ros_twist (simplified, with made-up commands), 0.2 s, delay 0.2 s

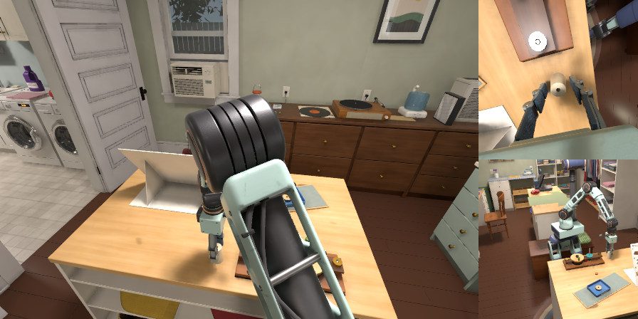R 485 183 53, -1 0 -100, -98 21 1, 56. Base. Camera 10 131 685, 85 -4 -52, -4 -100 0

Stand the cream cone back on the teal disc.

twist: {linear: {x: -0.001, y: 0.000, z: -0.002}, angular: {x: 0.00, y: 0.00, z: 0.00}}
gripper: {position: 0.025}
cmd_vel: {linear: {x: 0.000, y: 0.000}, angular: {z: 0.00}}
